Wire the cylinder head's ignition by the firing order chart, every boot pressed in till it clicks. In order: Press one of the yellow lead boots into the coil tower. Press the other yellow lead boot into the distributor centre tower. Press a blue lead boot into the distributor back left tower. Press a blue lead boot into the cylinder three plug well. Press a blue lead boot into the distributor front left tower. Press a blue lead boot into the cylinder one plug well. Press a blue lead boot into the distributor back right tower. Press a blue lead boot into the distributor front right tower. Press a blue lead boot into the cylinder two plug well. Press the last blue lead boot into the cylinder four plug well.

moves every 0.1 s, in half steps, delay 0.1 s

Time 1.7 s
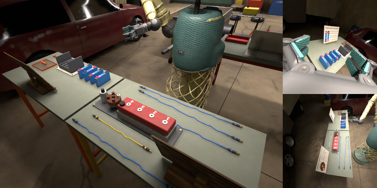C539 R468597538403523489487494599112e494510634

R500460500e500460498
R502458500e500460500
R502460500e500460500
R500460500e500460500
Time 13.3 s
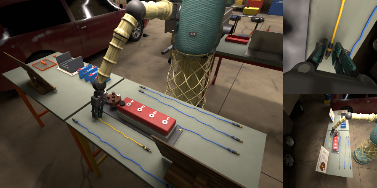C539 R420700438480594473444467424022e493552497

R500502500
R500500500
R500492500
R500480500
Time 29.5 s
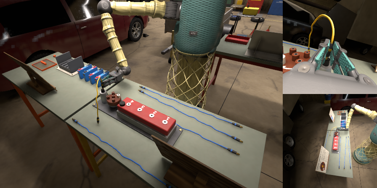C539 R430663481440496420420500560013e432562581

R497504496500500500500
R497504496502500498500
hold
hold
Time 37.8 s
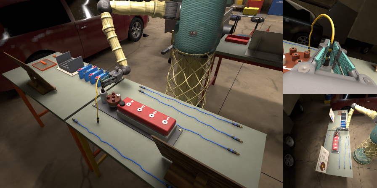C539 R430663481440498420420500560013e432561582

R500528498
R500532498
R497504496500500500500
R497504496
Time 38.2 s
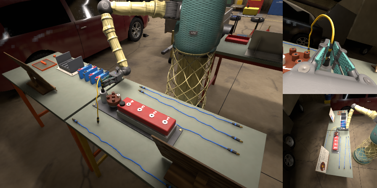C539 R430663481440495420420499560013e432563580

hold
hold
hold
hold
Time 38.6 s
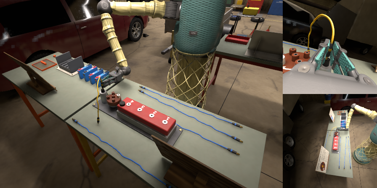C539 R430663481440496420420500560013e432563581

hold
R498500496
R498494496
hold
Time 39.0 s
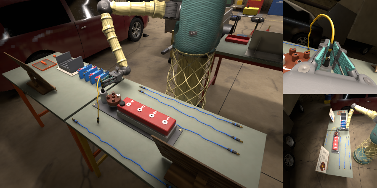C539 R430663481440497420420500560013e432562581

hold
hold
hold
hold
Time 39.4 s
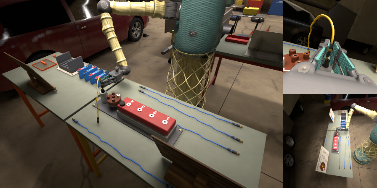C539 R430662480440497420420500560013e432562582

hold
hold
hold
R500500500
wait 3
R502496500
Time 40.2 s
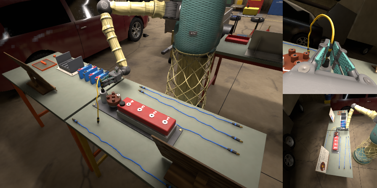C539 R429662480440497420420500560013e432562582

R502492500502500498500
R502490500
R502486500502500498500
R500484500
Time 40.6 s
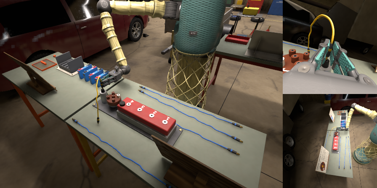C539 R430661480440498420420500560013e432561583

R500484500502498498500
R502488500
R502490498500500498500
hold
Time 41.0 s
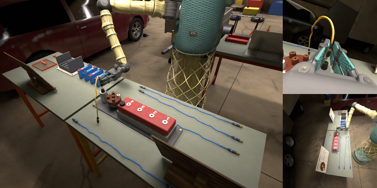C539 R429658481441500419419500559013e432558586

hold
R502498500
hold
hold
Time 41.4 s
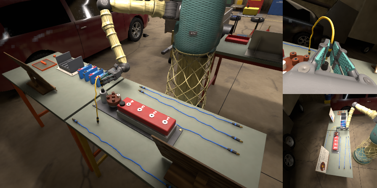C539 R429658480441501419419501559013e432558586

hold
R502500500
R502504502
R504508502
R504510500
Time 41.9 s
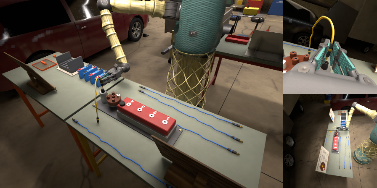C539 R430658481441501419419500559013e432558586

R502510498
R500510498
R502510500
R502510502
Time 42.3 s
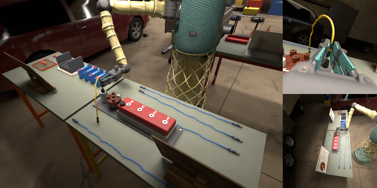C539 R430661481441501419419500559013e432560585

R502510500e501502488
R502510500
R502510500
R500512500
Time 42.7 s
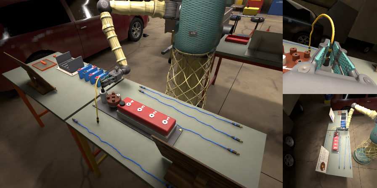C539 R430663481441500419419500559013e432561583

R500518500
R500522500
R500526500
R498530498
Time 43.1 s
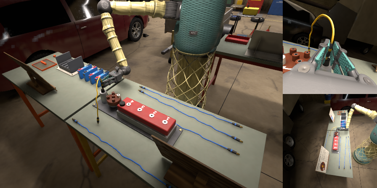C539 R430663481440497420420500560013e432562581

R498534498
R497504496500500498500
R497504496502500498500
hold
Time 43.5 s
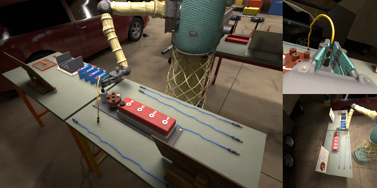C539 R430663481440496420420500560013e432563581

hold
hold
hold
R497500496
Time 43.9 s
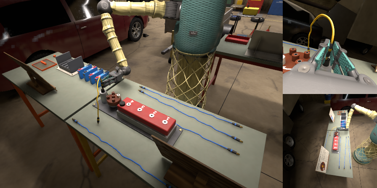C539 R430663481440497420420500560013e432563582

R498494496
hold
hold
R502498502
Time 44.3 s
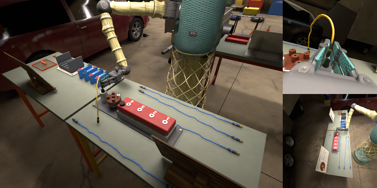C539 R430662480440497420420500560013e432562582

hold
hold
hold
R502496500
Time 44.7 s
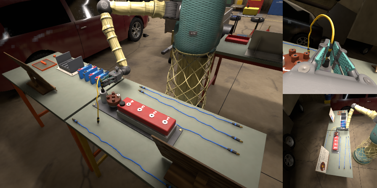C539 R430662481440497420420500560013e432562582

R502492500
R502488500502500498500
R502484500502498496500
R500484500502498496500
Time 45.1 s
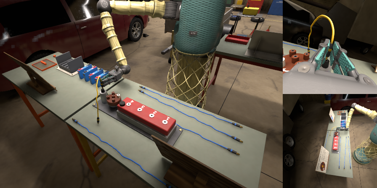C539 R430660481440498420420500560013e432561584

R502488500
R502490498
R502494498
hold
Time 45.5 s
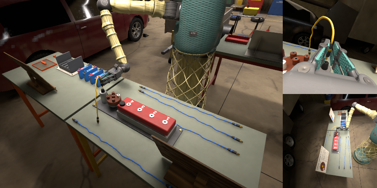C539 R430658481441500419419501559013e431558586

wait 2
R500500500
R498506500
R498510500
R500510500
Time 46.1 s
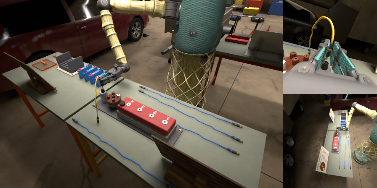C539 R429658481441500419419501559013e431559586

R500508500
R500508500
R500510502
R500510502
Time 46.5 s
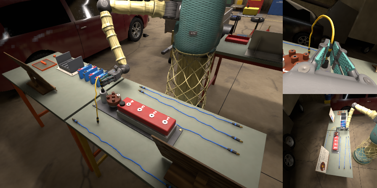C539 R429661481441500419419501559013e431560585

R502510500e501502488
R502510498
R502510498
R502510500
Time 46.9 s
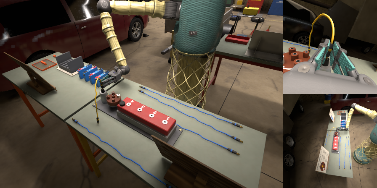C539 R429663481441500419419501559013e432561583

R502512500502500498500
R502516500
R502516500
R502514500
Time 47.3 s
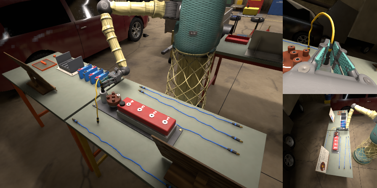C539 R429665481441500420420500559013e432563581

R502518500
R502522500
R502522500
R502524500
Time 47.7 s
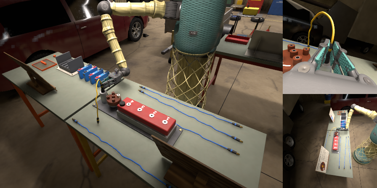C539 R429667481440499420420500560013e432564580

R500502498500500500500
R500502500502500496500
hold
hold
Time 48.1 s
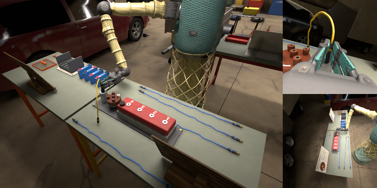C539 R429666481440499420420500560013e432564581

hold
hold
R502498500502498498500
R502496500
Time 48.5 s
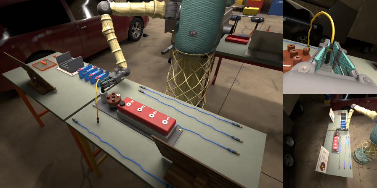C539 R429666481440499420420501560013e432564581

R504494500
hold
hold
R504496500500500500511
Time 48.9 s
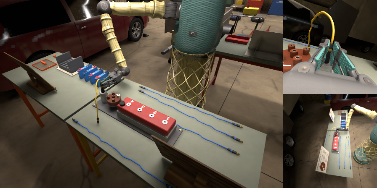C539 R428666481441501419419500559013e432563582

R504498502
R507496507
R510494513
R517486524500500498500
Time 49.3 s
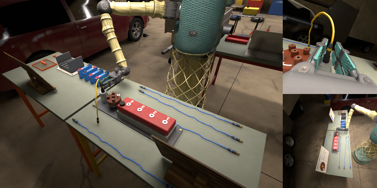C539 R429666481441501419419500559024e432563582

R526472533500502496500
R532452532500504496500
R531434524499506494500e498464552
R522422499501508492500e503458539
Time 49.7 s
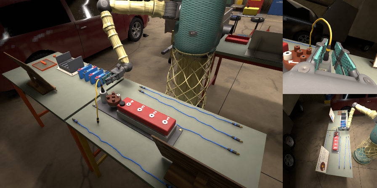C539 R434660488440503420420502560024e431560591

R513418473501510490503e506452521
R507424446501512490500
R503436426503514490505
R503452412503518492500
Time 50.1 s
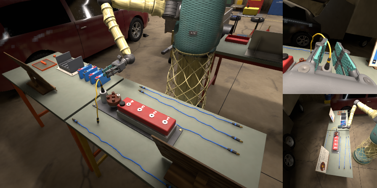C539 R437643483435508425425508566028e432550595

R504464404503520492503e527470396
R506478400503524490500e532476383
R506486398503526490500e537488380
R508500398503528490503e541500378
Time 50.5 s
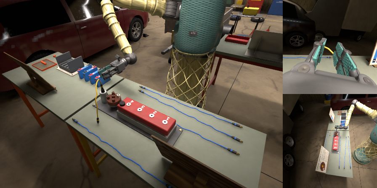C539 R437635463425514436437511577033e437543574

R508508398503530490505
R510520402505532491500
R509530410505534491500
R508544420503534492500
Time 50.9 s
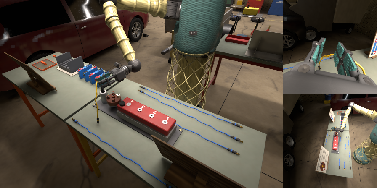C539 R439637440413522455457512589038e447546548

R506554430503534492500
R505562444503536492500
R503568456501536492503
R504572468501534494500
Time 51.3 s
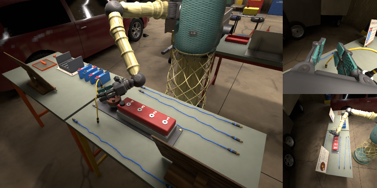C539 R440648425406528480483512598038e459558525

R501572476503534494500
R500572482503536494500
R498570486501536494500
R495568491501534494500
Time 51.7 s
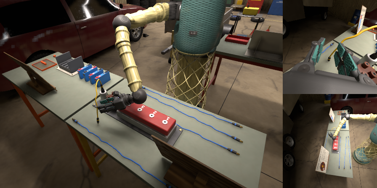C539 R440664419406534507511510599041e471576511

R491564495501534494500
R486562498501534494500
R482560502501532494500
R477552507498528496500
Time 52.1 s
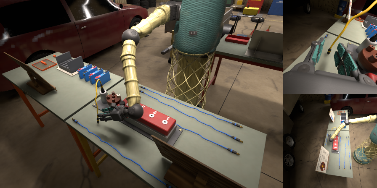C539 R438679417413538532538508592041e484595502

R474542513498524498500
R474530513500516498500
R478520511500508500500
R485510508
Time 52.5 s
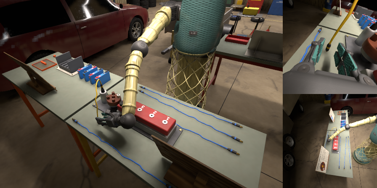C539 R433689419423541548555506583041e497611497

R491504505
hold
hold
hold
